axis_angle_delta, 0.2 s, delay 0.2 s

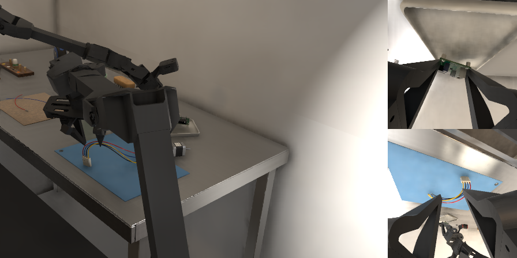R 269 33 87, 38 15 -91, -55 83 -9, 35. L 582 100 40, 50 -51 -70, 72 69 1, 39. Camera -224 -704 520, 68 61 -41, 70 -71 9

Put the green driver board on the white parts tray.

right position: -0.3 -0.1 0.6; rotation: 0.91 -0.21 0.35 0.4
left position: 0.0 0.0 0.0; gripper: 3.4
